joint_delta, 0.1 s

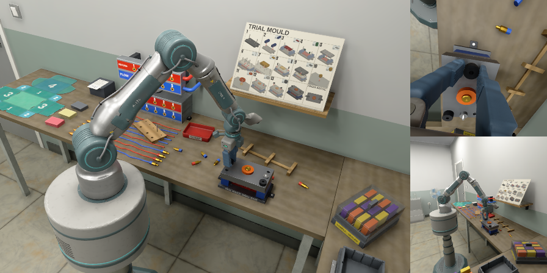R joints 23 41 107 5 28 55, 543 -204 119, 9 1 -100, 99 14 9, 29. Torso joints 307. Camera -377 -811 1059, 62 51 -60, 65 -76 2

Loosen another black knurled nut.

R503502495534523174489
